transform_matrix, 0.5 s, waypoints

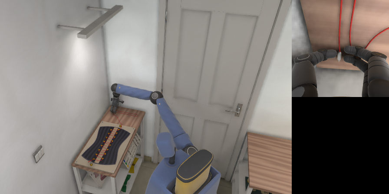R 1051 -263 3, 13 7 -99, -52 86 0, 19, tips 0 -21 158, 15 19 158, -15 21 160. Base. Camera -626 909 1678, 58 -56 -59, -69 -72 1
matrix: -0.846 -0.517 0.126 1.051 -0.513 0.856 0.071 -0.263 -0.144 -0.005 -0.990 0.003; gripper: 0.019; thumb: 0.000 -0.021 0.158; index: 0.015 0.019 0.158; middle: -0.015 0.021 0.160
base: 0.000 0.000 0.000

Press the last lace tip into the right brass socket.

matrix: -0.846 -0.518 0.126 1.052 -0.513 0.856 0.070 -0.263 -0.145 -0.005 -0.989 -0.001; gripper: 0.011; thumb: 0.000 -0.017 0.158; index: 0.015 0.016 0.160; middle: -0.015 0.016 0.160
